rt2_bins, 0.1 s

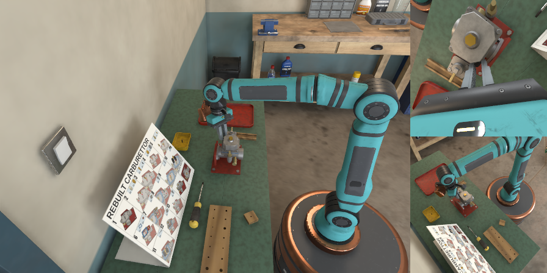R 640 48 112, -18 9 -98, 48 88 -1, 14. Camera 338 845 871, 33 -67 -66, -91 -41 -4

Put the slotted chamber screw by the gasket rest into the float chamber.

0 128 127 128 128 128 128 222
